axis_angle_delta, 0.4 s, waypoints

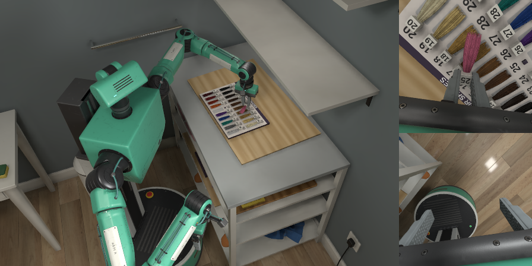R 425 -254 104, 1 -1 -100, -1 -100 1, 110. L 438 528 67, 1 -1 -100, -98 20 -1, 17. Base. Camera 689 -875 1389, -24 64 -73, 96 28 -7

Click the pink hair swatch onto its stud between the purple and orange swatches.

right position: 0.0 0.0 0.0
left position: -10.5 -1.1 -0.9; rotation: -0.01 0.02 -1.00 36.5; gripper: 0.0
base: 0.0 0.0 0.0
